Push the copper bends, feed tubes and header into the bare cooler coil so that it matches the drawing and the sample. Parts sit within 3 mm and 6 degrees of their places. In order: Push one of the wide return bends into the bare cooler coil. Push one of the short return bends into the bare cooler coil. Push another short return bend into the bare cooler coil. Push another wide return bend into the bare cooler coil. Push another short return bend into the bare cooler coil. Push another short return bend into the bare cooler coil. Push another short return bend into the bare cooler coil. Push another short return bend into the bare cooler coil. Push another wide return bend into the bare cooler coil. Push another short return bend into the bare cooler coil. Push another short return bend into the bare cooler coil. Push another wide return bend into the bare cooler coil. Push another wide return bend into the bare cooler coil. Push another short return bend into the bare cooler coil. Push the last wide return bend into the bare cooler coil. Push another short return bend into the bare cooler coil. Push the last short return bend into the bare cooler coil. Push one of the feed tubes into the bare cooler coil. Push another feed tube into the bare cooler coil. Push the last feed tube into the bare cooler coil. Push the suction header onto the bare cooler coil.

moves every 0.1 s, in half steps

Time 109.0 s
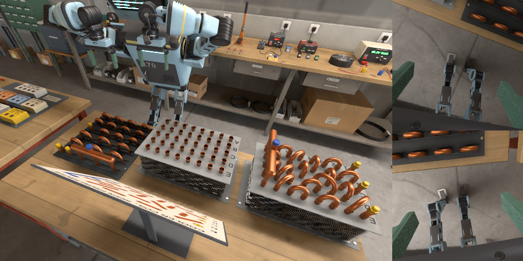C543 R386599472500600500402500522110e322557513 L452590456500600500403500522110e527552466

hold
R500494500e499512490 L500494500e499508492
R500478502e497528478 L500478502e493516482
R502462502498500500500e500528472 L500462502498500500500e489512479
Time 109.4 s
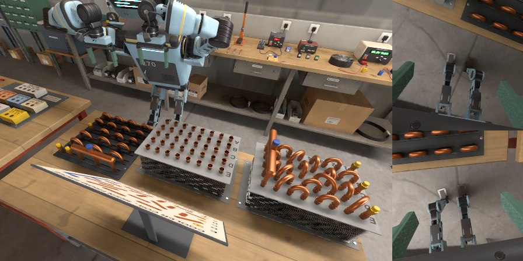C543 R386597473500600500402500522110e322559510 L452588457500600500403500522110e526553464

R500448500e506518472 L500448502e487500483
R500446500e509502481 L500446502e487488489
R500450502500500500500e511490487 L500450502500500500500e490482495
R502454502e513486493 L500454502e492478499
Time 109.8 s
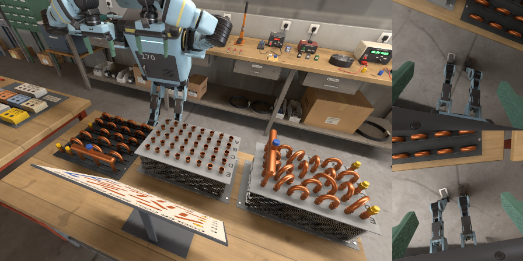C543 R386584473500600499403500522110e324560506 L452575457500600499403500522110e523551461

R500458500e514486495 L500458500e492478501
R500466498e514490499 L500466498e490484503
R500482498502500500500e510490505 L498482496502500500500e492494503
R500500496e506498504 L498500496e492512497
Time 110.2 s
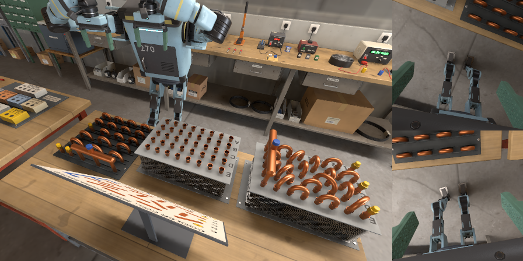C543 R386578473500600499403500522110e326557506 L452569457500600500403500522110e521547462

R498508496502500500500 L500510496502500498500
hold
hold
hold
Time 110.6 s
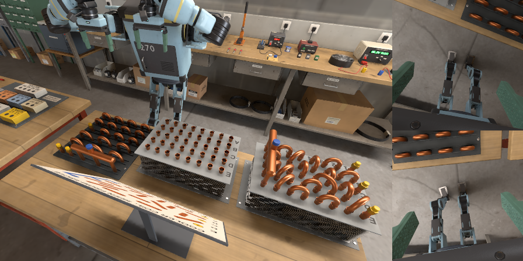C543 R386579472500600500403500522110e326558506 L452570456501600500403500522110e521550461

R502498502
B501502501
B502505502
B504508503
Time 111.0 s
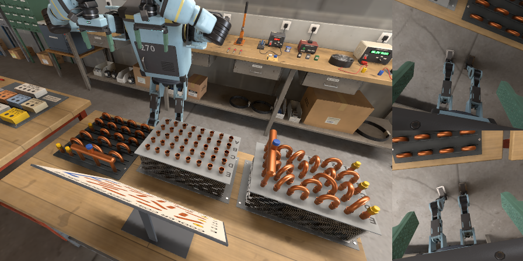C543 R387579471500600500402500522110e328558505 L453570456501600500402501522110e522550461

B506511504
B507515505
B508518506
B510521508
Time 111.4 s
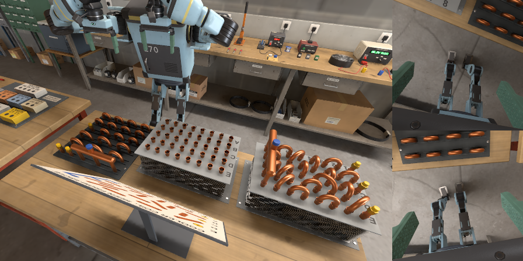C543 R395579466500600500402500520110e334558499 L461570451501600500402501520110e529550458

L502498500 B511524509
B512526510
B513528511
B515531511
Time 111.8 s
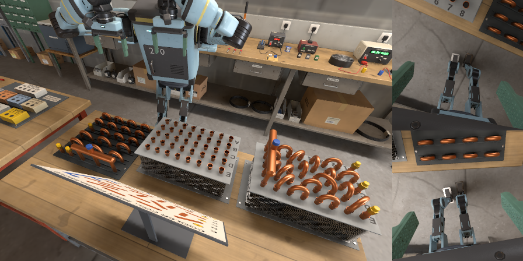C543 R408579456500600500401500517110e345558488 L475570444501600500402501517110e541549453

B516533512
B516535513
B516536514
B517537514
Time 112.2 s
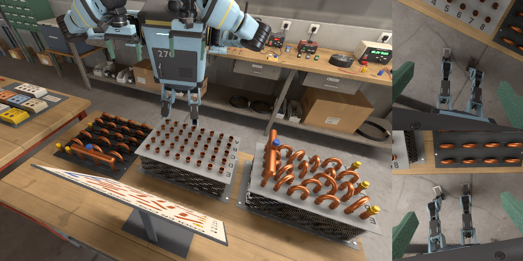C543 R426579445500600500401500513110e362558475 L493570435500600500401500513110e559549447

B518538514
B518539514
B518540514
B518540514
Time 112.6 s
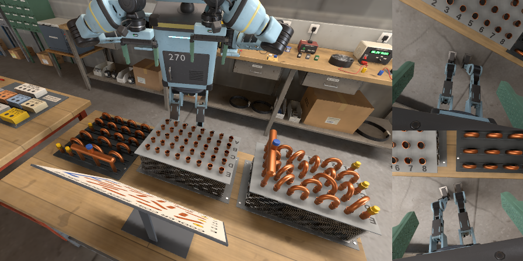C543 R446579433500600500400500509110e381558460 L514570426500600500400500509110e579549441

B518539515
B518538515
B518537514
B517537513
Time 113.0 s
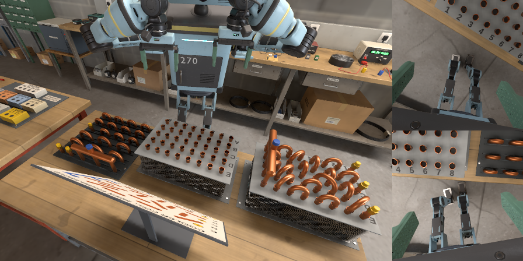C543 R467579422500600500400500505110e400558446 L535570418500600500400500505110e599549436

B516536513
B515534512
B515531512
B514529511
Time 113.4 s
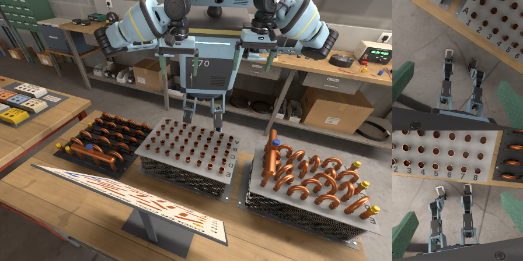C543 R483579414500600500400500501110e418558435 L551570412500600500400500502110e617549432

B513527510
B511524509
B510521508
B509519507
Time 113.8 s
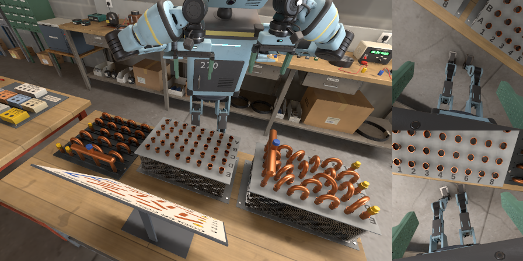C543 R498579407500600500400500498110e431558426 L566570408500600500400500498110e630549429

B508516506
B506512504
B504509503
B502506502
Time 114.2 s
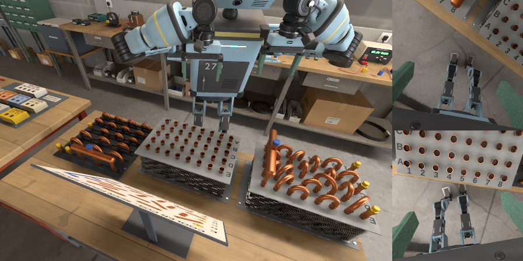C543 R504579404500600500400500497110e437558422 L572570406500600500400500497110e636549428

hold
hold
hold
hold
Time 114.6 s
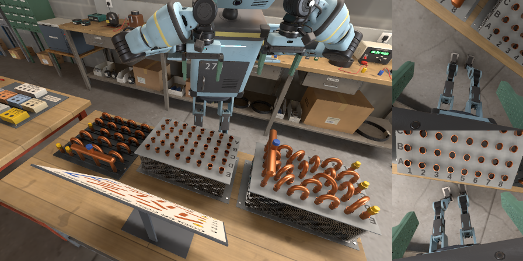C543 R504579405500600500400500497110e438558422 L572570406500600500400500497110e637549428

hold
hold
hold
hold
R484514499500502500460e479498511 L518500501e519492513
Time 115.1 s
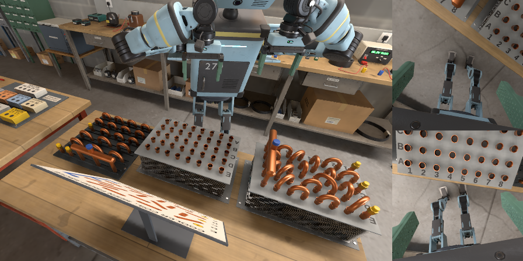C543 R504579405500600500400500497110e438558422 L572570406500600500400500497110e637549428

R466530496500506500460e456494523 L540500503e538484529
R450542495500516500460e439488538 L562498504e555478542
R440550496500526500460e433484548 L574500505e565478552
R440550496500532500460e437482550 L582498506e564478558
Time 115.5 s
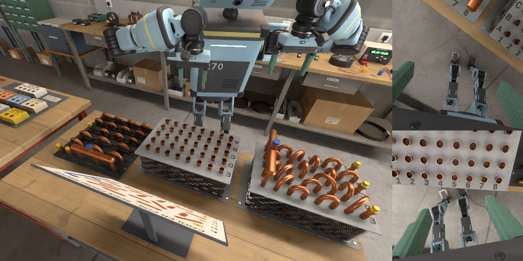C543 R494587404500600500400500508064e426556430 L584570407500600500400500497110e648545436

R448546495500536500472e451494541 L582500504e562480558
R452540495500536500500 L582500504e556482560
R452540495500536500500 L582500504
R452542495500536500500e481514519 L582500506e544494557
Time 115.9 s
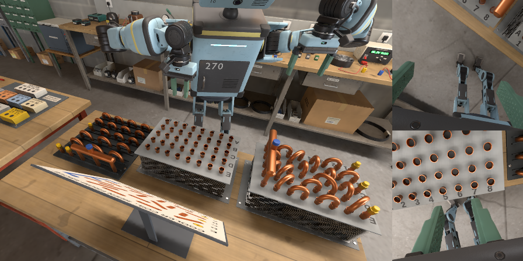C543 R483597403500600500406500535036e417557438 L602570407500600500400500497110e661543449

R452540495500536500500e468520530 L580500505e538488561
R452538495498536500500 L578498505e535496552
R452536495498536500500 L570496503e527504540
R452546497502536500500 L554504502
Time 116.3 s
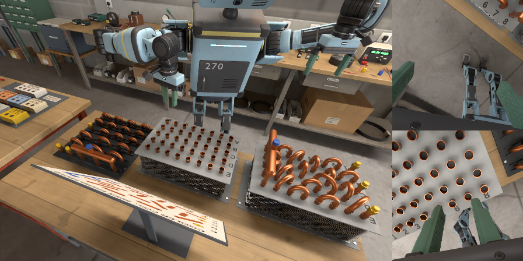C543 R474604402500600500417500556036e410561444 L617570408500600500400500497110e668542460

R452540495500536500500 L536498500
R452540495500536500500 L518500501
R452540495500536500500
R452542495500536500500
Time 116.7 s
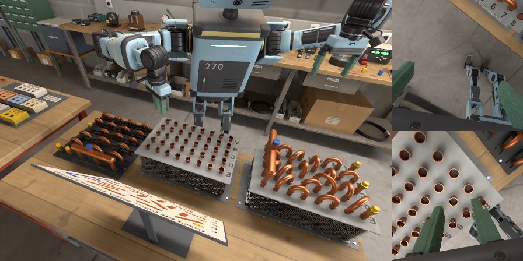C543 R464613401500600500435500576036e405566451 L623570409500600500400500497110e670544462

R454540495498536500500
R454540495500534500500
R452540495500536500500
R452542497500536500500
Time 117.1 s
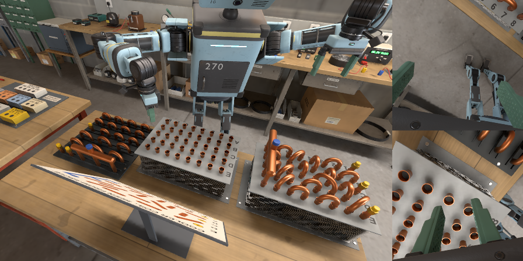C543 R452624400500600500462500592036e401569457 L623570409500600500400500497110e670544462

R454542497500536500500
R452540495500536500500
R452540495500536500500
R452540495498536500500
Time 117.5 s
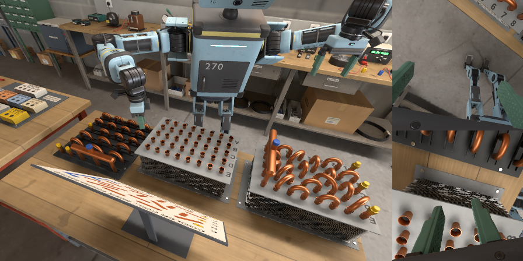C543 R442632399500600500488500599036e399572462 L623570409500600500400500497110e670544462

R452542497498536500500
R454540495500536500500
R452542495500536500500
R446546494500534500500
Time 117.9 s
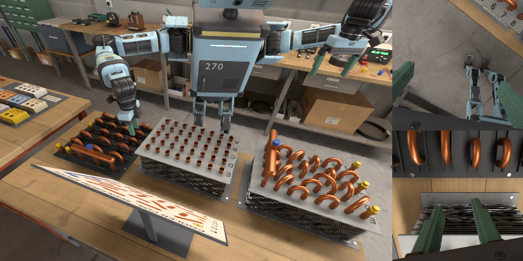C543 R432642398500600500516500599036e397574465 L623570409500600500400500497110e670544462

R440552494500532500500
R442556494500524500500
R448556497500514502500
R466548496498506502500
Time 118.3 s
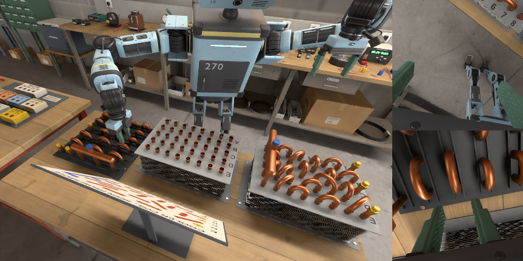C543 R419653397500600501533499594036e397577467 L623570409500600500400500497110e670544462

R486536497498502500500
R498520500
hold
R500500500
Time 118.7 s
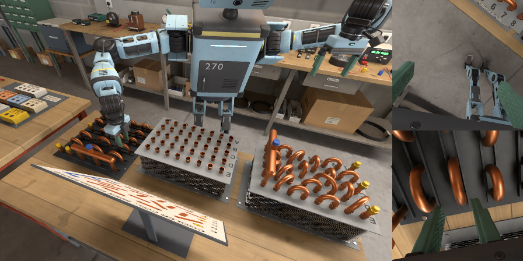C543 R418658397500600500534500594036e397578466 L623570409500600500400500497110e670544462

hold
R498502502
R491510507
R485520513
R487532511
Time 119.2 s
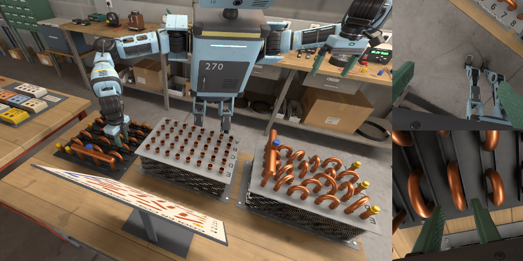C543 R416661399500600500534500594036e397578468 L623570409500600500400500497110e670544462

R494540506
R500540502
R502530500
R500518500
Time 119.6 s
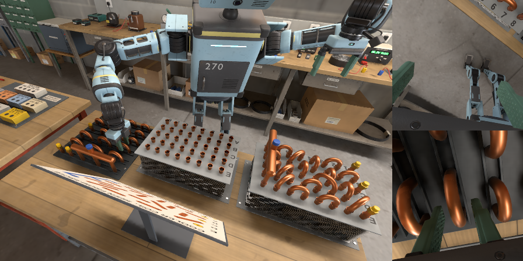C543 R415668399500600500534500594036e397581466 L623570409500600500400500497110e670544462

hold
hold
R500498500500498500464
hold
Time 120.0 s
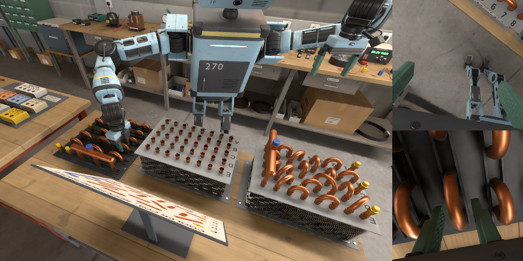C543 R415669399500600500534500594031e398581466 L623570409500600500400500497110e670544462

R500500500500500500500
hold
R500498500
R500482500
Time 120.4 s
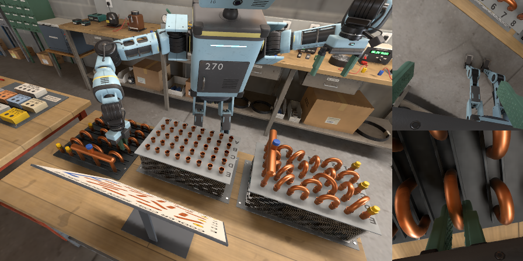C543 R415669399500600500533500594014e398581466 L623570409500600500400500497110e670544462

R502458498e495480508
R508430497
R518412493
R535408488502496500500
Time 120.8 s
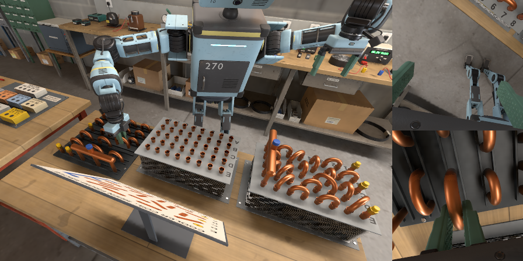C543 R417655399500600499534501594014e396576469 L623570409500600500400500497110e670543462

R549410481502490500500
R562416476500484500500
R570422475500480500500
R576428473500478500500
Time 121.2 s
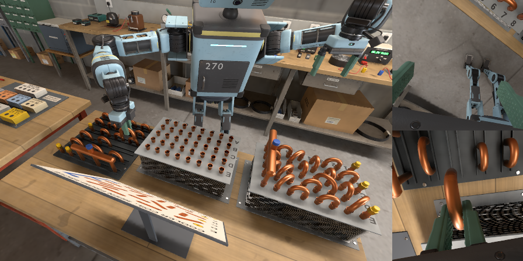C543 R430637394500600500523500597014e398573463 L623570409500600501400500497110e670543462

R580436469500478500500e526482446
R586448468502478500500e534480436
R592456466502478500500
R597466464500478500500
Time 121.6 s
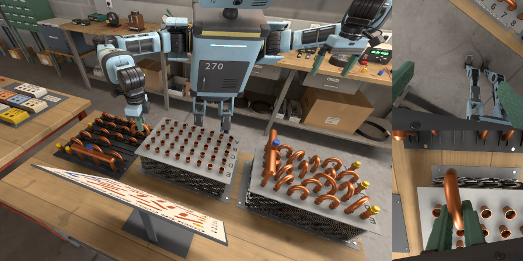C543 R448625387500600500507500600014e405570450 L623570409500600500400500497110e670543462

R599478465500478500500
R599488463498478500500
R601496463498478500500
R601500463500478500500e570494437
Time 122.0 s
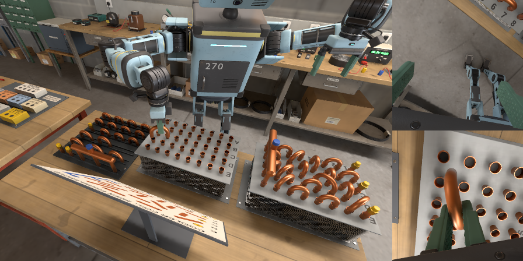C543 R470622379500600500490500599014e418569435 L623570409500600500400500497110e670543462

R601500463500478500500e576492439
R601498463500478498500
R601500463500478498500
R601500463498478500500
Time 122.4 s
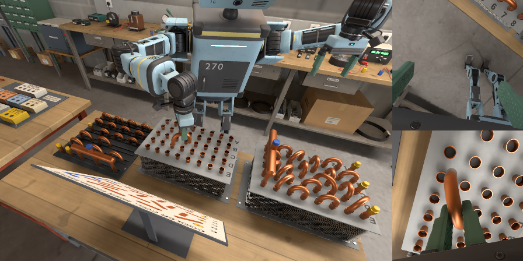C543 R489622371500600501476499597014e436568422 L623570409500600500400500497110e670544462

R601500463498478500500
R601500463498482500500
R599500465498484500500
R590504468498490500500
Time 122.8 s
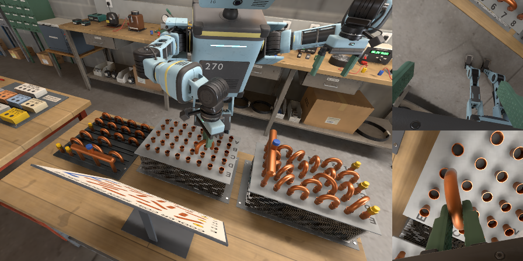C543 R514622362500600500460500592014e458569414 L623570409500600500400500497110e670544462

R574512473500496500500
R545522483500498500500
R519528491
R502518496
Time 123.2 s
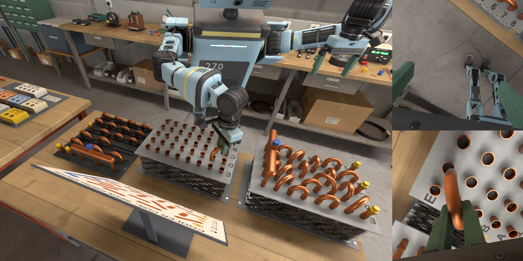C543 R525626358500600500458499591014e471571413 L623570409500600500400500497110e670544462

hold
hold
hold
R498510496
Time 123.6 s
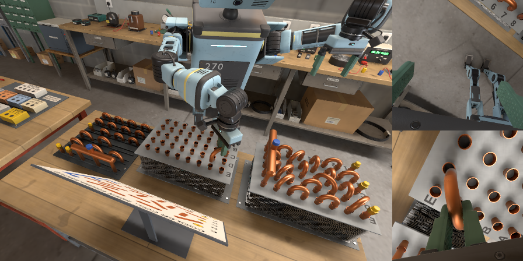C543 R524627358500600500458500591014e471571413 L623570409500600500400500497110e670544462

R497520492
R498518494 L500500500
R500510498
R500508500
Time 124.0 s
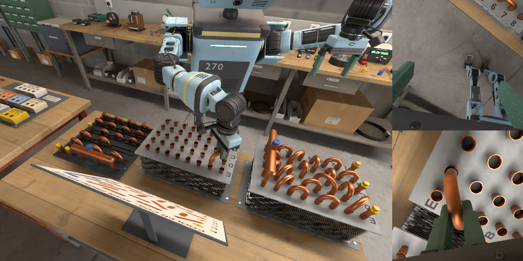C543 R524630357500600500458500591014e472573413 L623570409500600500400500497110e670544462

R500512500
R500514500
R500514500
R500516500
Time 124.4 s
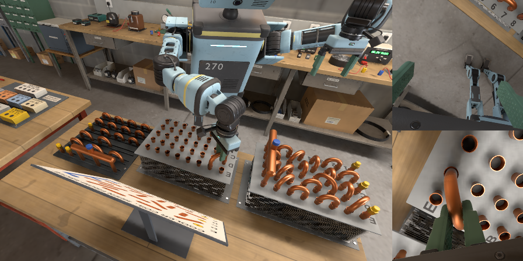C543 R524633356500600500458500591014e472574413 L623570409500600500400500497110e670544462

R500520500
hold
hold
hold
R500508500500500500510
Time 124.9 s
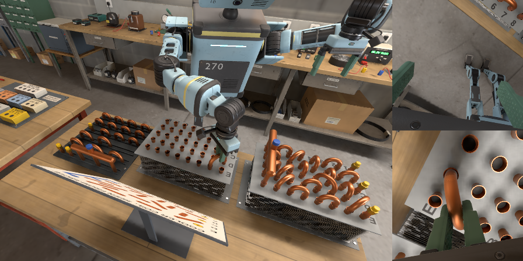C543 R524634356500600500458500591014e472575413 L623570409500600500400500497110e670544462

R500508500500500500508
hold
hold
R502494502
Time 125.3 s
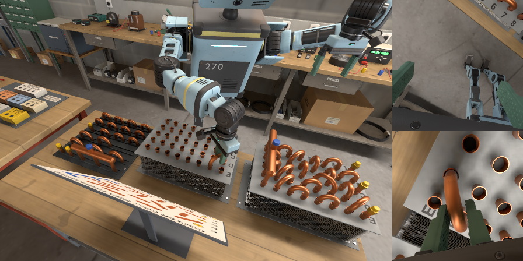C543 R524635356500600500458500591022e472576413 L623570409500600500400500497110e670544462

R500480502
R500462500
R498448502
R489444509500500500514
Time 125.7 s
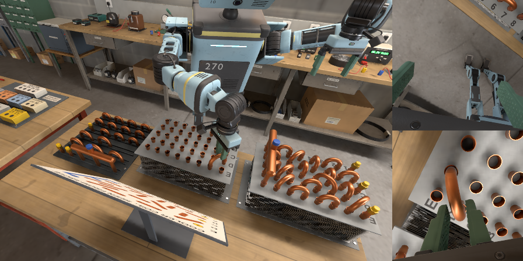C543 R524628357500600500457500591022e471572413 L623570409500600500400500497110e670544462

R464450530500502500500
R440462552500506500500
R425480567500510500500
R419492571502516500500
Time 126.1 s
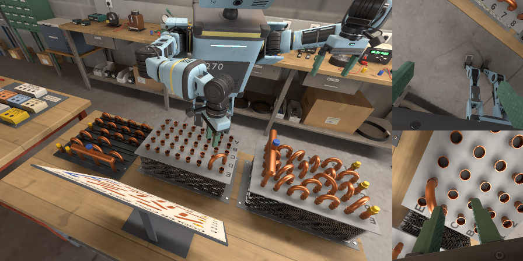C543 R515620365500600499460501592036e454568415 L623570409500600500400500497110e670544462

R419500571502520500500e395494537
R421502571502520500500
R421502573502520500500
R419502573502522500500
